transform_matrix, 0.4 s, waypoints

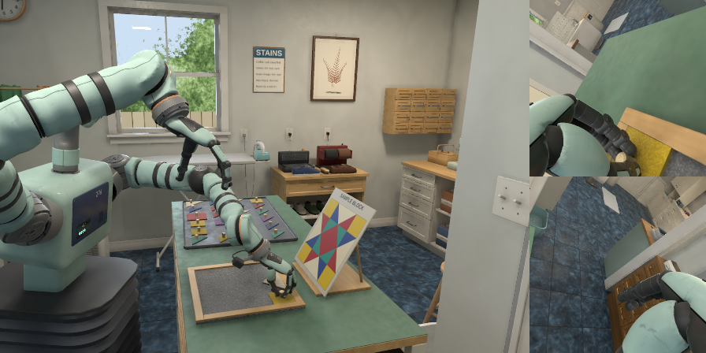R 499 -310 1286, 0 0 -100, 94 -34 0, 81, tips 13 -10 103, 18 89 104, 3 90 105. L 639 -53 919, 7 6 -100, -100 4 -6, 6, tips 13 -29 104, 20 -45 105, 5 -50 106. Base. Camera 658 -953 1447, -7 97 -23, 100 8 1
right matrix: 0.343 0.939 0.003 0.499 0.939 -0.344 0.004 -0.310 0.005 0.002 -1.000 1.286; gripper: 0.081; thumb: 0.013 -0.010 0.103; index: 0.018 0.089 0.104; middle: 0.003 0.090 0.105
left matrix: -0.040 -0.997 0.066 0.639 -0.997 0.044 0.058 -0.053 -0.061 -0.064 -0.996 0.919; gripper: 0.006; thumb: 0.013 -0.029 0.104; index: 0.020 -0.045 0.105; middle: 0.005 -0.050 0.106
base: 0.000 0.000 0.000

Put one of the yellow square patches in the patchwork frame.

right matrix: 0.344 0.939 0.003 0.499 0.939 -0.344 0.002 -0.310 0.003 0.002 -1.000 1.286
left matrix: -0.040 -0.997 0.067 0.640 -0.997 0.044 0.058 -0.053 -0.060 -0.065 -0.996 0.918; gripper: 0.009; thumb: 0.013 -0.026 0.104; index: 0.020 -0.049 0.106; middle: 0.005 -0.053 0.105
